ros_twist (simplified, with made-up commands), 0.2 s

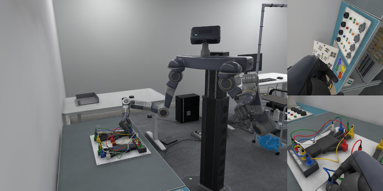R 429 -346 826, -11 61 -78, 99 17 0, 0, tips 19 36 125, 16 56 126, 7 45 63, -10 43 56, -22 42 51. L 321 448 1075, 20 61 -77, -95 31 0, 11, tips 15 -28 124, 15 -66 126, 6 -43 74, -10 -40 66, -22 -39 60. Base. Camera 1229 828 1451, -61 -76 -25, -77 63 -4

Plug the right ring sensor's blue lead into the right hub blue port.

right_twist: {linear: {x: -0.003, y: -0.001, z: 0.016}, angular: {x: 0.03, y: -0.03, z: 0.03}}
right_gripper: {position: 0.000}
right_thumb: {thumb_x: 0.000, thumb_y: 0.000, thumb_z: 0.000}
right_index: {index_x: 0.000, index_y: 0.000, index_z: 0.000}
right_middle: {middle_x: 0.000, middle_y: 0.000, middle_z: 0.000}
right_ring: {ring_x: 0.000, ring_y: 0.000, ring_z: 0.000}
right_little: {little_x: 0.000, little_y: 0.000, little_z: 0.000}
left_twist: {linear: {x: 0.005, y: -0.003, z: 0.000}, angular: {x: 0.00, y: 0.00, z: 0.00}}
left_gripper: {position: 0.011}
left_thumb: {thumb_x: 0.000, thumb_y: 0.000, thumb_z: 0.000}
left_index: {index_x: 0.000, index_y: 0.000, index_z: 0.000}
left_middle: {middle_x: 0.000, middle_y: 0.000, middle_z: 0.000}
left_ring: {ring_x: 0.000, ring_y: 0.000, ring_z: 0.000}
left_little: {little_x: 0.000, little_y: 0.000, little_z: 0.000}
cmd_vel: {linear: {x: 0.000, y: 0.000}, angular: {z: 0.00}}
